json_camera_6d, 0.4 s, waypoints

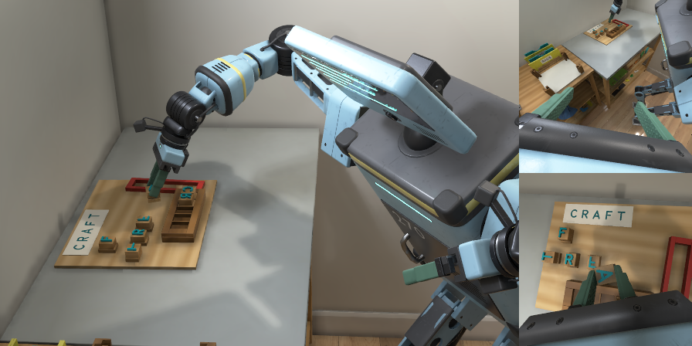R -252 35 1855, -40 86 32, -26 -44 86, 32. L 263 141 1121, -50 29 82, 84 -4 53, 110. Base. Camera 993, -4 -88 -47
{"right": {"position": [-0.252, 0.035, 1.855], "rotation": [-0.878, -0.266, -0.399, -0.258, -0.439, 0.860], "gripper": 0.032}, "left": {"position": [0.263, 0.141, 1.121], "rotation": [-0.192, -0.956, 0.223, 0.844, -0.045, 0.534], "gripper": 0.110}, "base": [0.000, 0.000, 0.000]}

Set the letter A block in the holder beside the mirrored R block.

{"right": {"position": [-0.225, 0.033, 1.857], "rotation": [-0.607, -0.065, -0.792, -0.749, -0.288, 0.597], "gripper": 0.024}, "left": {"position": [0.263, 0.142, 1.121], "rotation": [-0.192, -0.955, 0.224, 0.845, -0.045, 0.533], "gripper": 0.110}, "base": [0.000, 0.000, 0.000]}
